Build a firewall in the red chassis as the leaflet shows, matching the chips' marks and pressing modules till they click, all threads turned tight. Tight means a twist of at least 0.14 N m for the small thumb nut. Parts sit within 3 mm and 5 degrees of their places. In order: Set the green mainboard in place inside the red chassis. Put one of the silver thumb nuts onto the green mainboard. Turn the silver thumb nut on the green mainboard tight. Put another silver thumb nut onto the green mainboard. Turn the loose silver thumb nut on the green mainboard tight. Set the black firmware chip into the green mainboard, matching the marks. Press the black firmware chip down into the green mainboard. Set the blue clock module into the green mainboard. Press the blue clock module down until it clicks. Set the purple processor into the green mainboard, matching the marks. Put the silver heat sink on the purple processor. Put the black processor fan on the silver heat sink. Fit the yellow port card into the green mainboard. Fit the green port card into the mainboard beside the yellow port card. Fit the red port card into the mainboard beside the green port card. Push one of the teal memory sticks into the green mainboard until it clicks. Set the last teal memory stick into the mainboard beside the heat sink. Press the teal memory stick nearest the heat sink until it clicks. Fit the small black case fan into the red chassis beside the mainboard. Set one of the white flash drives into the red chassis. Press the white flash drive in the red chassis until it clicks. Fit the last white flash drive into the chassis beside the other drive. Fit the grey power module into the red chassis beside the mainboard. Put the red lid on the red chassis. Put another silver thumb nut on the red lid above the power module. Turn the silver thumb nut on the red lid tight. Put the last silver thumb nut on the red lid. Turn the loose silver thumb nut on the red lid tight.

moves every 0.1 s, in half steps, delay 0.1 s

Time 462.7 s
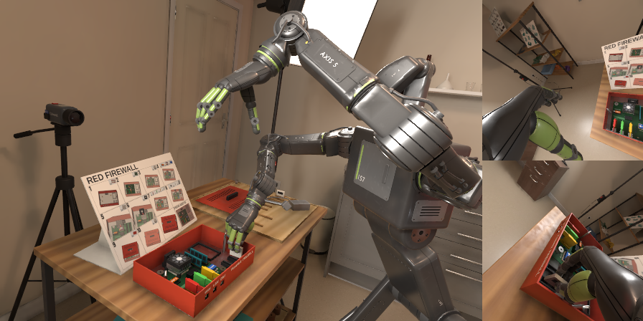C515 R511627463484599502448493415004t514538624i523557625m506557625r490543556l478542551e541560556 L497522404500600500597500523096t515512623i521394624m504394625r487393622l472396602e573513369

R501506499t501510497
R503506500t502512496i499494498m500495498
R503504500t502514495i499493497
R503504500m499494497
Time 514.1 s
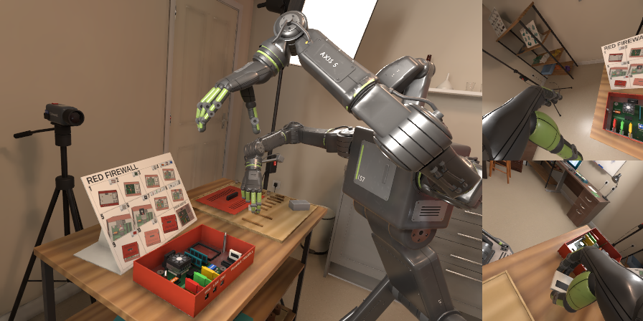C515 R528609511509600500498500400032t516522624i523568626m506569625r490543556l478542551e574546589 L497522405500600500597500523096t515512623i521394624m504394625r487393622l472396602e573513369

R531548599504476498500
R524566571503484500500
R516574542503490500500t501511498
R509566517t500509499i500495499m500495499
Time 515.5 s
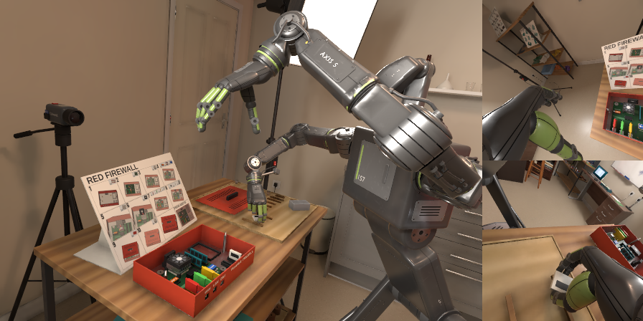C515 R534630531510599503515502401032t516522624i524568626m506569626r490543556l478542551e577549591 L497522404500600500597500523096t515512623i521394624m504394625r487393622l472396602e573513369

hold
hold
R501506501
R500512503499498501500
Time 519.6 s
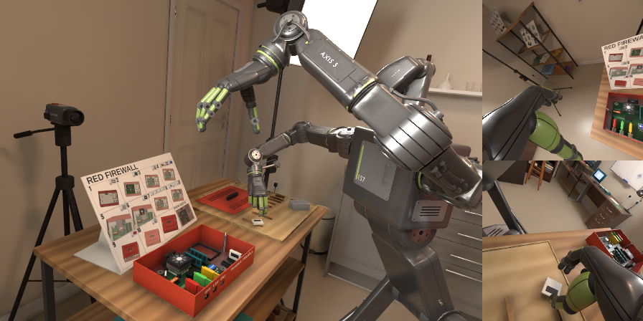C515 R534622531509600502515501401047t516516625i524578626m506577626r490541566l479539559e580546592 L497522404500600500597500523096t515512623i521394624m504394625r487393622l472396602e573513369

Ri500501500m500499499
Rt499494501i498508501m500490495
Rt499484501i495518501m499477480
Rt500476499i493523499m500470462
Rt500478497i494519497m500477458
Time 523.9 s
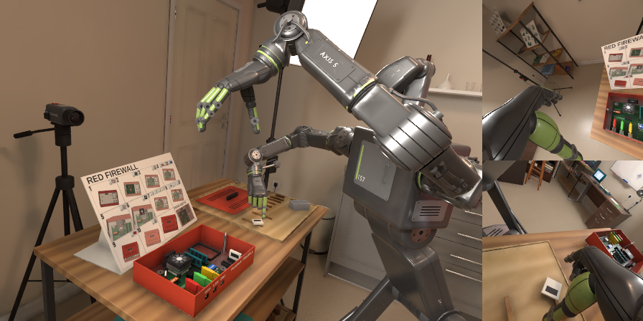C515 R534622531510600502515501401071t515488623i515604624m506544575r490541566l479539559e582552592 L497522405500600500597500523096t515512623i521394624m504394625r487393622l472396602e573513369

R500496497e507526498
Re506528497
Re508530497
Re510536495
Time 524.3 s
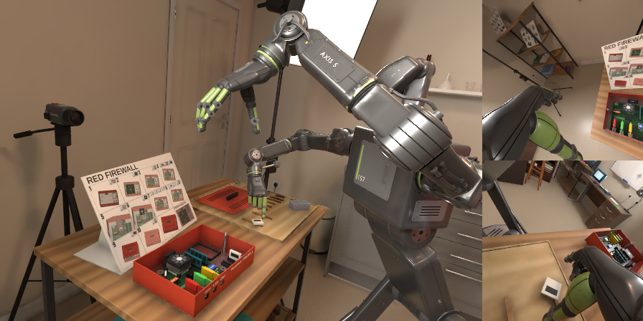C515 R534622531510600502515500401071t515488623i515604624m506544575r490541566l479539559e584557592 L497522404500600500597500523096t515512623i521394624m504394625r487393622l472396602e573513369

hold
hold
hold
hold
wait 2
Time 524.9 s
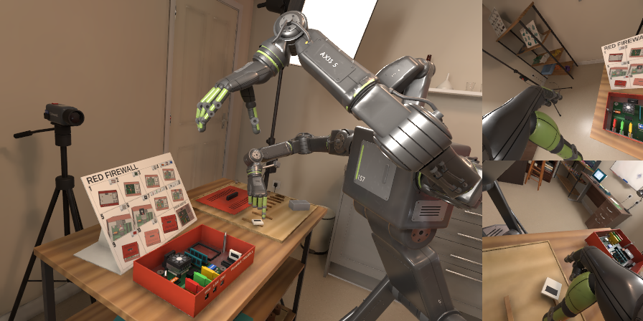C515 R534622531509600502515501401071t515488623i515604624m506544575r490541566l479539559e584560591 L497522404500600500597500523096t515512623i521394624m504394625r487393622l472396602e573513369

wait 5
R485492484501512493500t500518502i499488501
R465486468502524483500
R450488457499536475500t500516501i500487500
R446490456497546470500t500511500i500490500
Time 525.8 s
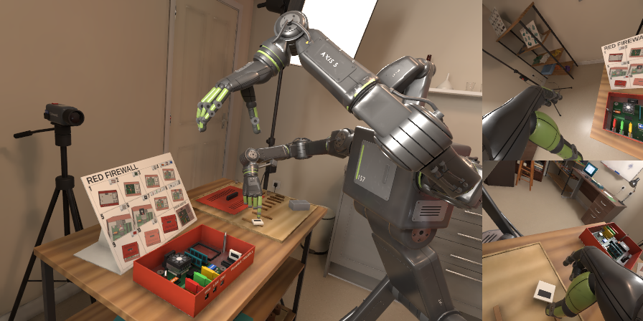C515 R527621525521598500499500400048t515504625i515591625m506544575r490541566l479539559e579570586 L497522404500600500597500523096t515512623i521394624m504394625r487393622l472396602e573513369

R456494465496556469500t500505500i500490500
R469496480493562469500t500506500i500495500
R487498499489564471500t500500499i500501500
R503500514486564474500t501511499i501491499m500500498r500500499l500500499
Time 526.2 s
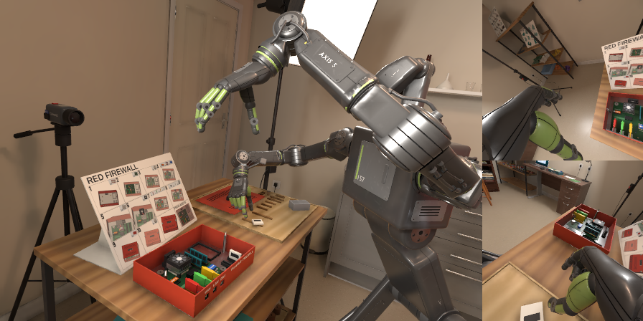C515 R521620520540590480456500410038t515511624i515583625m506544575r490541566l479539559e578573584 L497522404500600500597500523096t515512623i521394624m504394625r487393622l472396602e573513369

R515502522485558481500t500501500i500498500m501500500r500500501l501500500
R521502525488552486500t501511500i501487499m500500498r500500499l500500499e551436542
R521502525488544489500t500496500i500503500m500500501r500500501l500500501e538426535
R518502519491532492500
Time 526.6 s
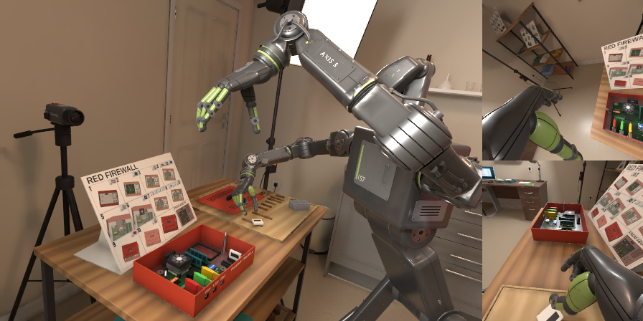C515 R524620524538581456425499434026t515518624i516575625m506544573r490540565l479539559e588560592 L498522405500600500597500523096t515512623i521394624m504394625r487393622l472396602e573513369

R515502516494524495500
R515502514494520497500e517466511
R516502512494518497500e529496507
R519502512493518496500e541518505
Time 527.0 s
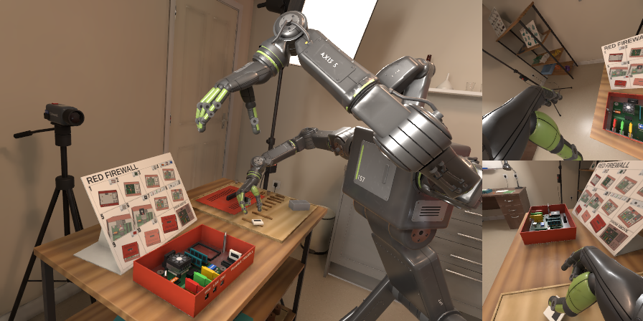C515 R526621527532578446415499447035t515512624i515581625m506544575r490540566l478539560e592553595 L497522404500600500597500523096t515512623i521394624m504394625r487393622l472396602e573514369

R518502513493520496500e548526504
R522504520491528495500e567534501
R529510527488538495500e595550495
R528522526490534496500e584552488
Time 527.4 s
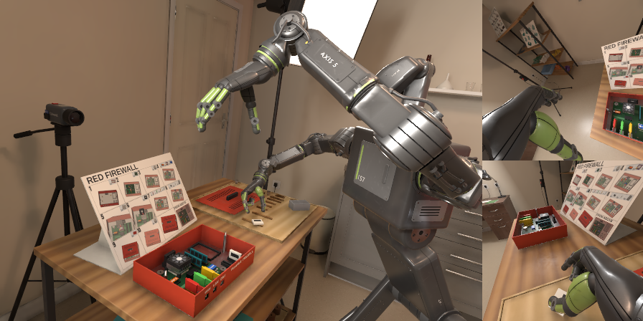C515 R530623532522572435406499467036t515512624i515581625m506544575r490540566l478539560e608561595 L497522404500600500597500523096t515512623i521394624m504394625r487393622l472396602e573513369

R518534513494518497500
R506530503499506499500
R500514500
hold
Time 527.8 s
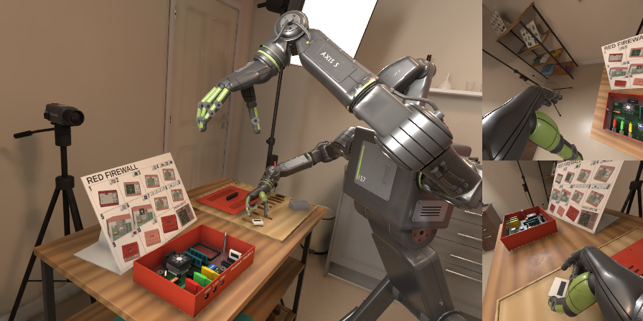C515 R532628533517570431403500475036t515512624i515581625m506544575r490540566l478539560e613567593 L497522405500600500597500523096t515512623i521394624m504394625r487393622l472396602e573513369

hold
hold
hold
hold
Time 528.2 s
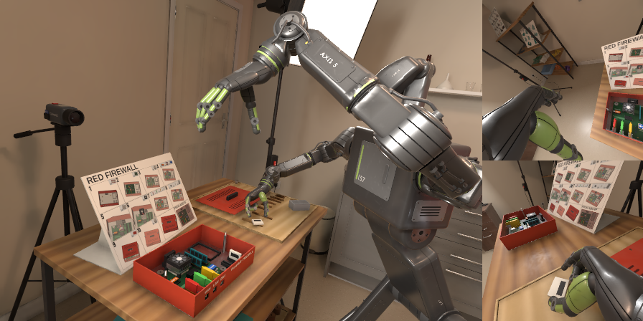C515 R532628533517571431403500475036t515512624i515581625m506544575r490540566l478539560e613567593 L497522404500600500597500523096t515512623i521394624m504394625r487393622l472396602e573513369

hold
R503498500
R503498500
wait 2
R504506498499504501500
R504514498499508501500
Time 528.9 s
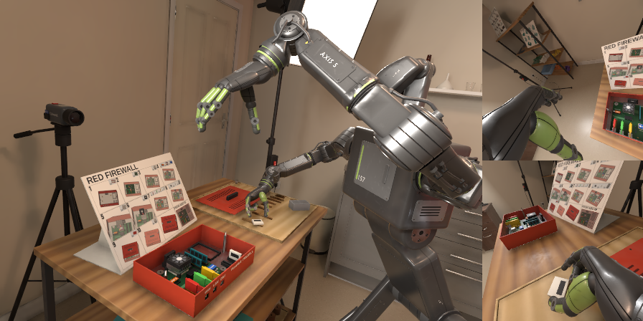C515 R532629534516570431403499476036t515512624i515581625m506544575r490540566l478539560e614567593 L497522405500600500597500523096t515512623i521394624m504394625r487393622l472396602e573513369

R503518500
R503518500
R503516500
R501512499
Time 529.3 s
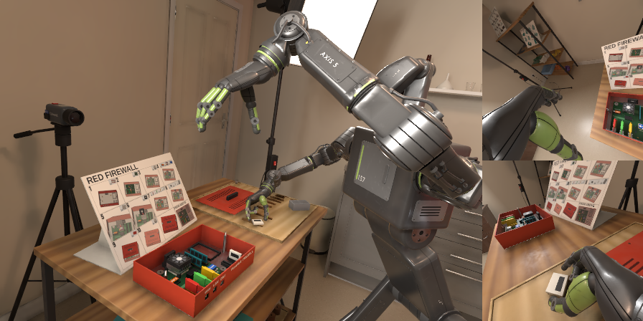C515 R532633534515570430402499479036t515512624i515581625m506544575r490540566l478539560e615570592 L497522404500600500597500523096t515512623i521394624m504394625r487393622l472396602e573513369

R501508499
R503506500
R503502500
hold
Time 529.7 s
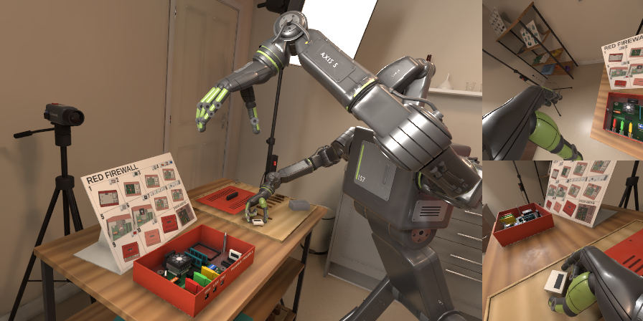C515 R532635534515570430402499479036t515512624i515581625m506544575r490540566l478539560e615572591 L497522405500600500597500523096t515512623i521394624m504394625r487393622l472396602e573513369

R501498499
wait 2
Rt500506500i500495500
hold
Ri500495500
Rt500504500i500496500
Ri500496500
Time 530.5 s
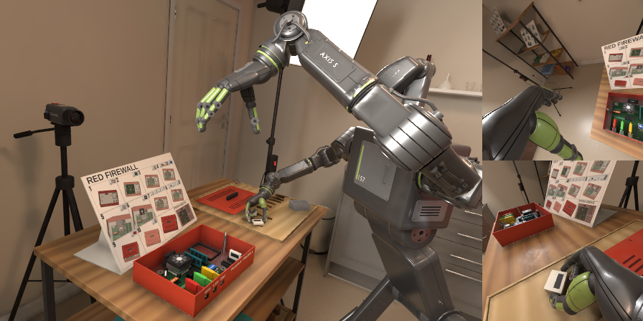C515 R532635534514570430402499479027t515518624i515576625m506544575r490540566l478539560e615572591 L497522405500600500597500523096t515512623i521394624m504394625r487393622l472396602e573513369

Rt500503500i500496500
Rt500501500i500499500
Rt500506499i500495499m500500498r500500499l501500499
Rt501511498i501490498m500500497r500500497l501500497
Rt500512498i501488498m500500497
Rt500513498i501487498m500500497r500500497
R501494499m500500497r500500497l501501497
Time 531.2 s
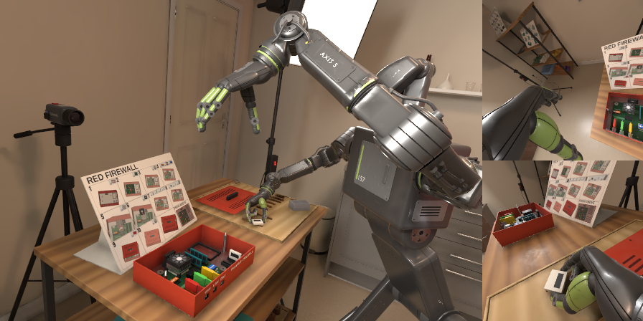C515 R532635534515570430402499479024t515520624i515573625m506544572r490540564l479539557e614572591 L497522404500600500597500523096t515512623i521394624m504394625r487393622l472396602e573513369

R501492499m500500497
R503488500t501512498m500500497r500500497
R504482498m500500497r500500497l500500498
R503472497
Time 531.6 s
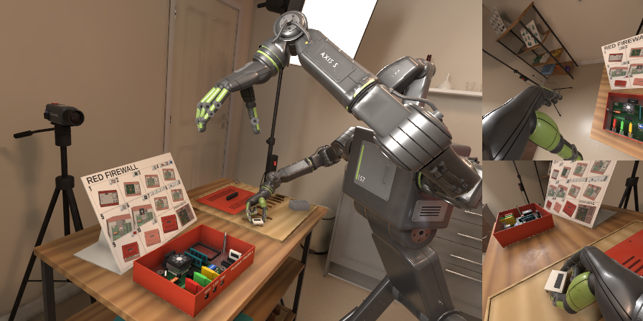C515 R532634534514570430402499479024t515520624i515573625m506544568r490540560l479540555e615570592 L497522405500600500597500523096t515512623i521394624m504394625r487393622l472396602e573513369

R501464499m500500497r500501497l500500498e499472510
R501460499e502472510
R501462499m500500497l500501498e507486504
R501476499e507496501
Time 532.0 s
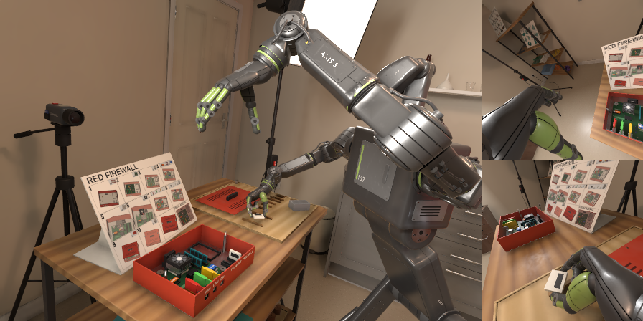C515 R532627534514570430402499479024t515520624i515573625m506544565r490541557l479540552e616566593 L497522404500600500597500523096t515512623i521394624m504394625r487393622l472396602e573513369

Rm500501498r500501499e503502500
hold
R503498500
R503498497501498501500r499501499l500501500
